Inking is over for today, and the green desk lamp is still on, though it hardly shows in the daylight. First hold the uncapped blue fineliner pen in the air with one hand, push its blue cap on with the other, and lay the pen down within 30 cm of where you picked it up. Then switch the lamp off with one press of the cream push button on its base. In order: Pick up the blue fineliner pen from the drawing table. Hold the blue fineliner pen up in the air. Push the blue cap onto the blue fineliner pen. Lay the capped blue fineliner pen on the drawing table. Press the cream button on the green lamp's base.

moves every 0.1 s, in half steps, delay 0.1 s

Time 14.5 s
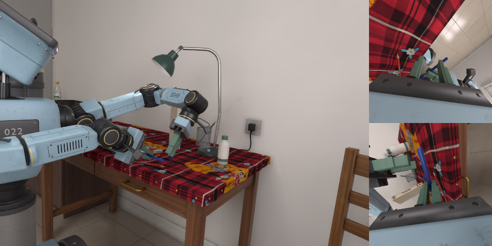C509 R476561459552549570466587464007e390545373 L492560458463587468484460410036e462511532

L506506522516468491500
L506504522516468491500
L505504521517468490500e483488515
L504504523519468490500
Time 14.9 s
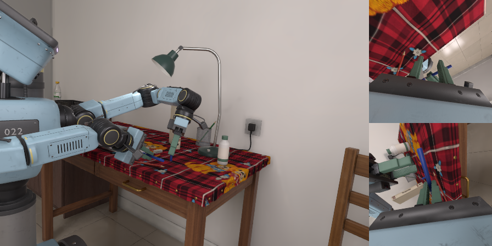C509 R476561459552549570466587464007e390545373 L493561463477593472504472404036e459512537

L504504523518468492500
L504504523516468491500
L503504525517468490500
L502504527517468490500
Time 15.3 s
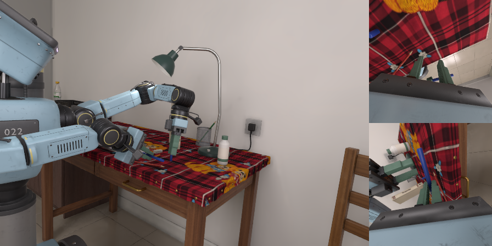C509 R476561459552549570466587464007e390545373 L494562468489598481527484405036e456508539

L502504529516468491500
L503504529516468491500
L502504529518468492500
L502504529519468490500
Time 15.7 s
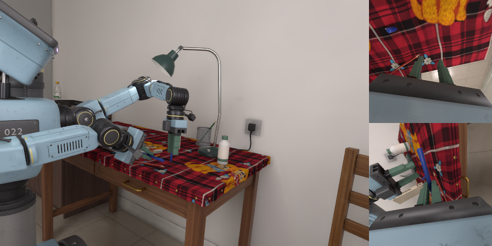C509 R476561459552549570466587464007e390545373 L494563474500600492548493413036e452503540

L502504529517468490500
L499502530516468491500
L499502530516468491500
L500502532517468490500
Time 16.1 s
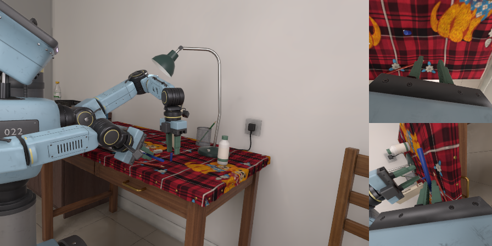C509 R476561459552549570466587464007e390545373 L494564480507600506568500427036e449496537

L498502532517468490500
L498502533516468491500
L498502533516468491500e491468475
L498502533518468492500
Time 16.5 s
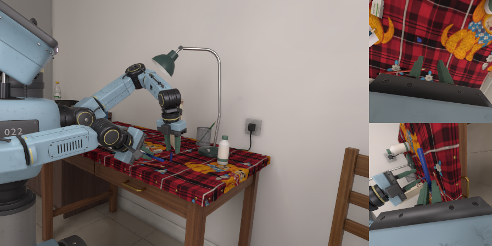C509 R475561459552549570466587464007e390545374 L494564487511597522584502446036e446489534

L496502533518468492500
L496502533516470491500e503500493
L496502533514470491500e506508500
L498502527514474493500e505500493
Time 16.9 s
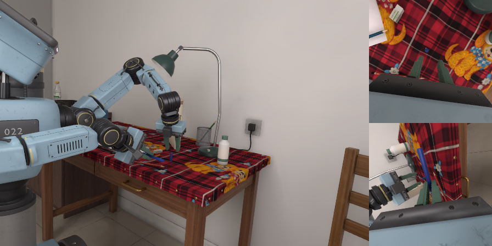C509 R475561459552549570466587464007e390545374 L493565495510592537595502468036e445485529

L498500521511480494500
L499500514508488497500
L500500506503494499500
L500500500
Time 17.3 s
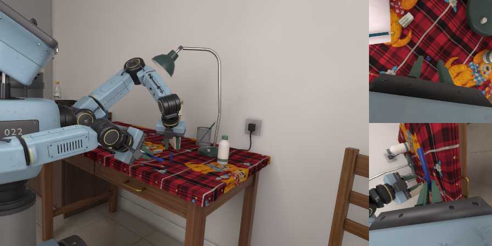C509 R476561459552549570466587464007e390545373 L492565500508588546599500483036e446485528

hold
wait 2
L499508504509504499500
L497518507516506498500e518506488
L497530507517504496500e526520495
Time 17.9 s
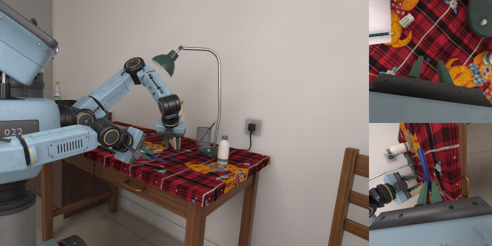C509 R475561459552549570466587464007e390545373 L492566500508587548599500483036e447484527

L496538509514504497500e526522493
L499534504
L500526500
L500514500500500500500
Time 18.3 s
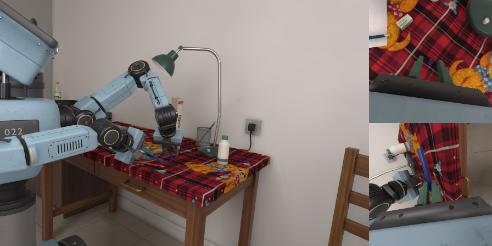C509 R476561459552549570466587464007e390545373 L492572502511582556598500480036e452488525

hold
L500500500
L500500500500500500464
hold
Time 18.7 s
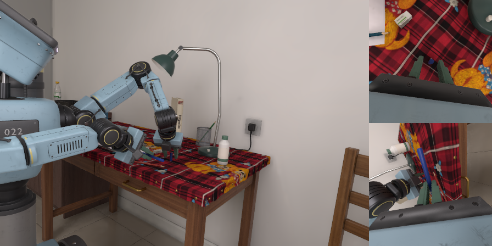C509 R476561459552549570466587464007e390545373 L492574502511582556598500480036e453489524

hold
hold
hold
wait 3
R503498499504504501500 L493480508496498500500
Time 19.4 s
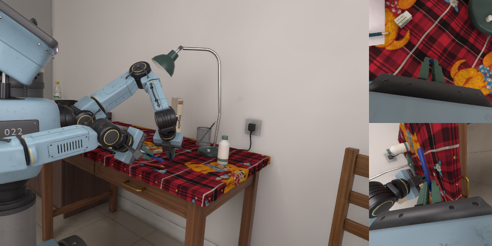C509 R476561459552549570466587464007e390545373 L492574502511582556598500480009e453489524

R504494500509510504500 L485460516491496501500
R506490500513514505500 L476450516483496500500
R510490497515516506500 L471452512478494500500
R510490495517518507500 L468458509472490500500
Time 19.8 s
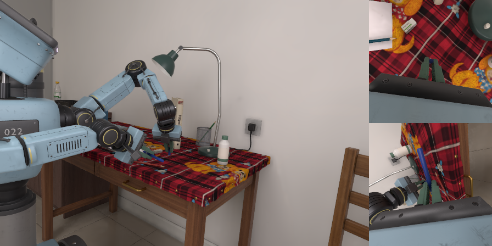C509 R476560459555546570462588472007e389545373 L489567504510586550598498482009e445487532

R510490495519518507500 L465466501470488501500
R510490497519518507500e500490496 L467470496468490500500
R510490497516518508500 L471472491468490500500
R510490497516518508500 L473472487468490500500
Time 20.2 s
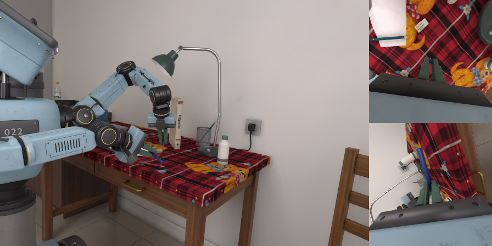C509 R479558458562540567454588489007e389543372 L482559504508595530599495490009e432488544

R510490497517518507500 L477470482468490500500
R510490495517518507500 L482468476467488502500
R510490495517518507500 L487470467467488502500
R510492495517518507500 L493470457468490500500
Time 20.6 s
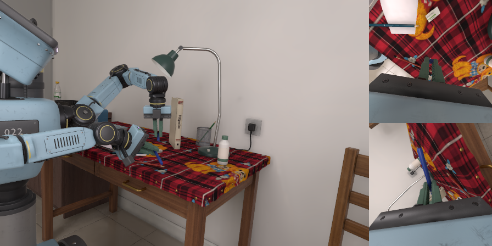C509 R481556457569536563449586507007e389543372 L476553500506600506600494501009e422492552

R510490497516518508500 L498468450468490500500
R508492497516518508500 L503468443466490499500
R508492497515516506500 L506470436466490499500
R508494497511512504500 L509480435470490501500
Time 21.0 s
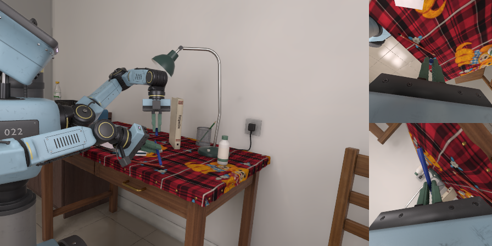C509 R483554457575533557446581524007e389547373 L476546489507598481599495510009e422496555

R505494498509510504500 L511490440472490500500
R503498499506506502500 L509502450477492499500
L506506462481494499500
L504506478489498500500
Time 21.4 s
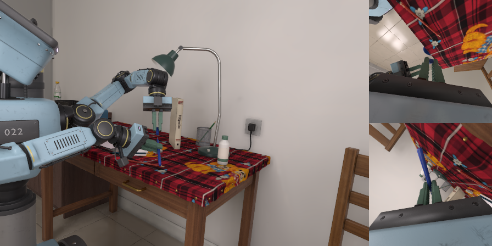C509 R484553456578531554446577534007e389550374 L478543476509592462598498518009e426499555

hold
hold
hold
hold
L501504492491506501500
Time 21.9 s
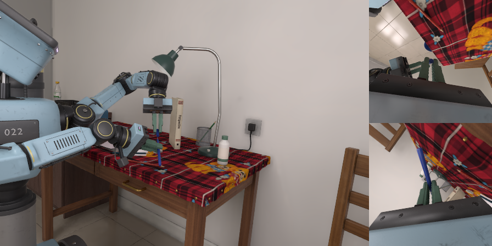C509 R484553456578531554446577534007e389550374 L478544474510590458598498519009e427500555

L504508480482510502500
R502500501 L506514474484508502500
L506516474491504501500
L504514480496502500500
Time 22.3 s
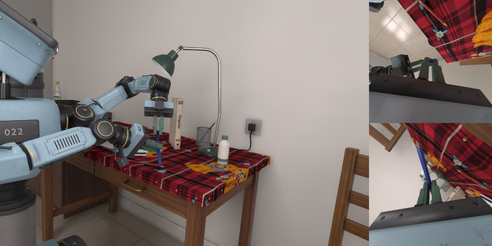C509 R484553456578531554446577534007e389550374 L479546469506586449599501514009e430505557

L503512486497502501500
L501504492
L497498492
L498496495503500499500
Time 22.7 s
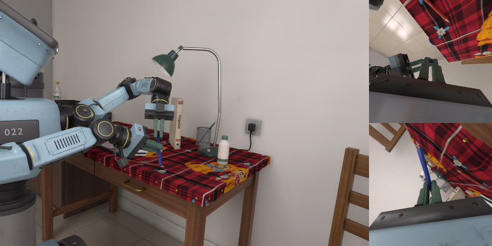C509 R484553456578532554446577534007e389550374 L480548467505585447599502513009e432506556

L501498496504498500500
L504502500507494498500
L503504499512492498500
L501504498514492497500
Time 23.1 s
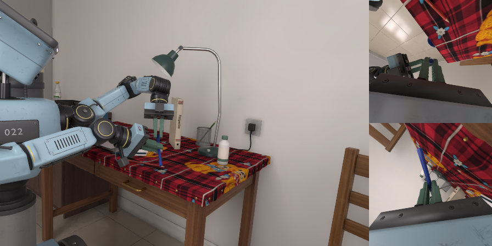C509 R484553456578531554446577534007e389550375 L480548466507587451599500515009e433504555

R497498501 L500502496512492498500
L498502495507494498500
hold
hold
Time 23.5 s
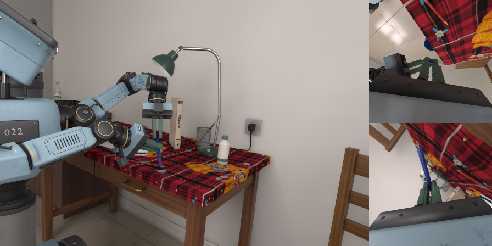C509 R484553456578531554446577534007e389550375 L479548465510590458598498520009e434499552

hold
hold
L504506491
L505512483
L504514478
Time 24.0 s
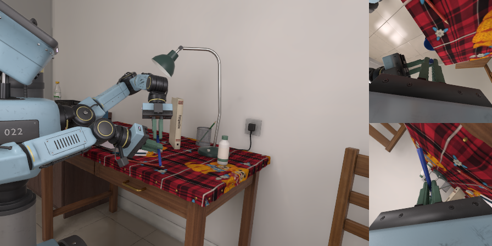C509 R484553455578532553446577534007e389550375 L480548464511590458598498520009e435499551

L502514477
L501512481
L501510487497502501500
hold
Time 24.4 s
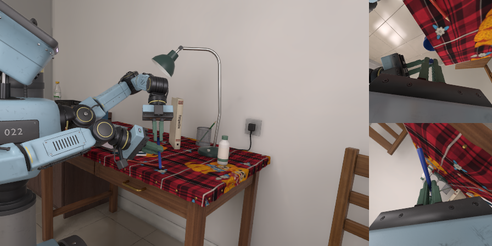C509 R485554453579533552446577534007e389550374 L481550462511591460598497520009e437498549

hold
L500512483
L502516477
hold
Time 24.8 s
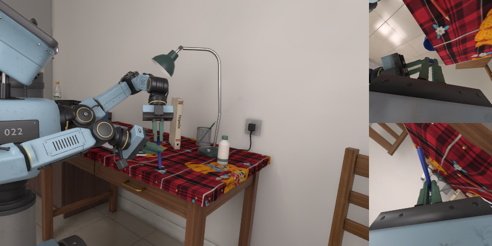C509 R485555453579533551446577534007e389550374 L481550461511591460598497520009e438498549

hold
hold
L497504503
L493494517
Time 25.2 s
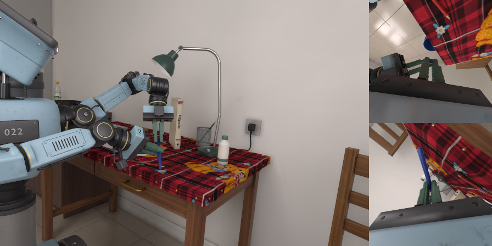C509 R485555452579533551446577534007e389551373 L481550461510591460598498520009e438498548

L493492519
L497496514
hold
hold
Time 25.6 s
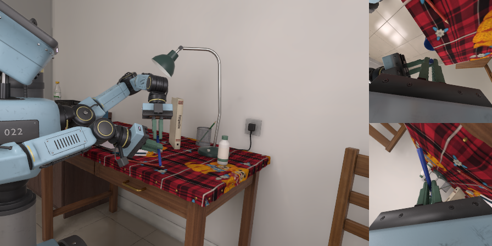C509 R484553456578532554446577533007e389550375 L480548465510590458598498520009e435499551

L499500502
L499500502
hold
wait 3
R499500497502500501529
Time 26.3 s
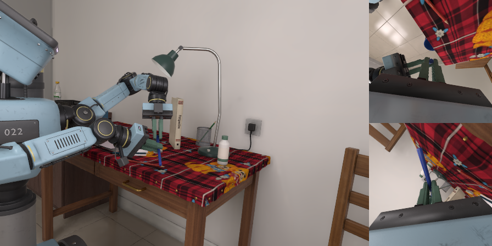C509 R484553456578532554446577533007e389550375 L480548465510590458598498520009e434499551

hold
hold
hold
hold
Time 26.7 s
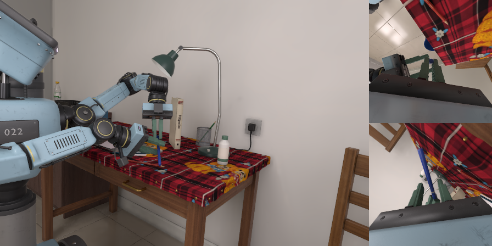C509 R484553456578531554446577534036e389550374 L480548465510590458598498519009e434500551

hold
R493498495
R480492486
R469488479 L510506506496500500500
R469488479 L528518517486498497500
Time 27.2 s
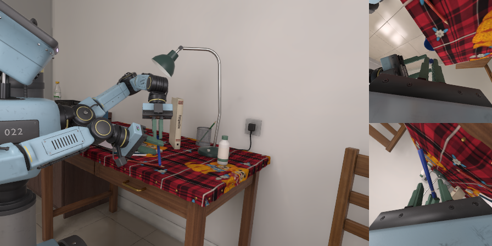C509 R482552455578531554446577534036e388551372 L480548465510590458598498519009e434500551

R479492487 L548532532476498495500
R490496494 L563544542470498495500
L572550546466496493500
L574550546466496493500
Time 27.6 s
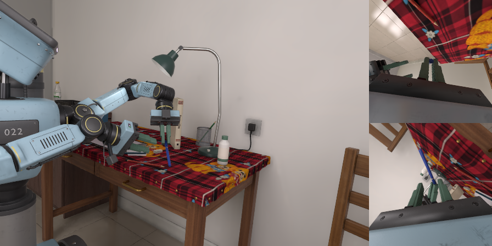C509 R477550451578531554446577534036e386551367 L489555471513582444598499521009e432509557

L570552547468496494500
L565556543470496495500
L551556535476496495500
L532554523484498496500
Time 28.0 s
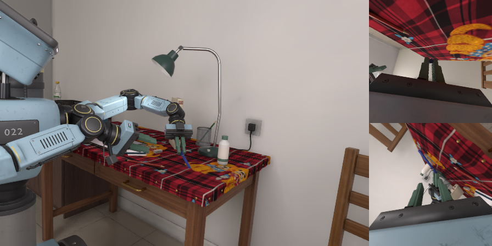C509 R477550451578531554446577534036e386551367 L504566480518564426597500524009e432522562

L515546512493500497500
L507536505
L502522501
hold
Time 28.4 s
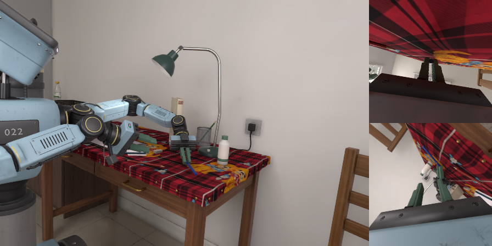C509 R477550451578531554446577534036e386551368 L509576484520558421597500524009e434527562

hold
hold
L498500499500500500521
hold
hold
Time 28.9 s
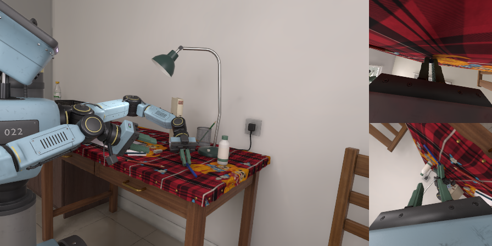C509 R477550451578531554446577534036e386551368 L509577484520558421597500524015e434528562

hold
L499488502
L501464503
L502452505506502500500
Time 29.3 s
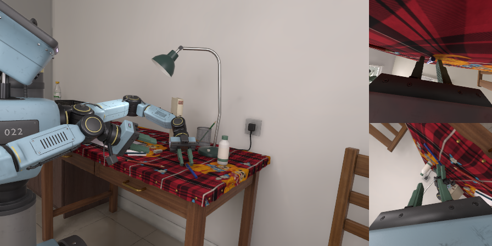C509 R477550451578531554446577534036e386551368 L509576484520558421597500524030e434527562

L506454513513504499500
L511466521520508497500
L516482530527510496500
L517494533533512494470
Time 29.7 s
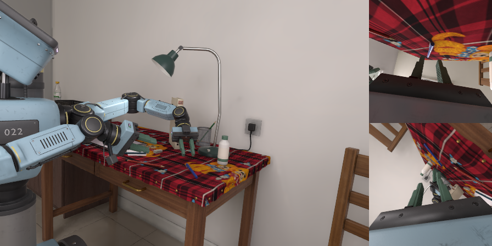C509 R477550451578531554446577534036e386551368 L510567487518565426598497521030e434524561

L518496535533512494500
L519496538533512494500
L519496538533512494500
L519494538533512494500
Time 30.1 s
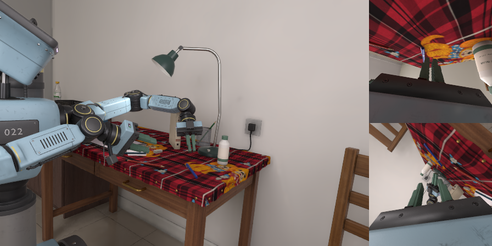C509 R477550451578531554446577534036e386551368 L514565495515581443599488510000e438521558

L521494540533514494500
L522496541532512495500
L524496544533512494500
L524496544535512494500
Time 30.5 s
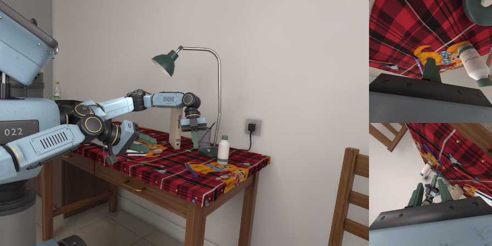C509 R477550451578531554446577534036e386551368 L519564504514592462599483497000e443521555

L524496544533512494500
L525496546533512494500
L524494548533512494500
L527494547535512494500
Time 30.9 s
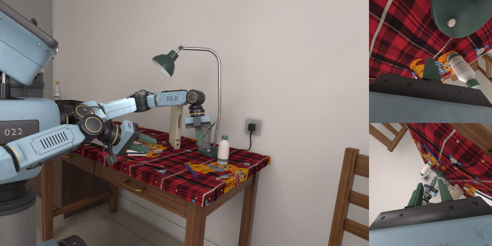C509 R477550451578531554446577534036e386551368 L524563514516598485597481483000e447521552

L527494547533512494500
L526496549532512495500
L525494546530512495500e514512491
L523496539526510495500
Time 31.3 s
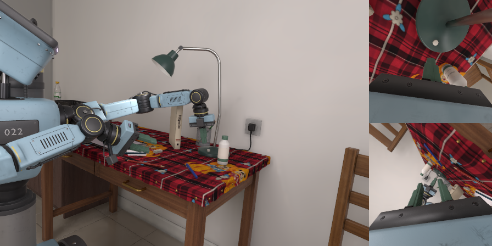C509 R477550451578531554446577534036e386551368 L530562525520598508594483469000e451523549

L518496531521508495500
L510498519514506497500
L505498509
hold
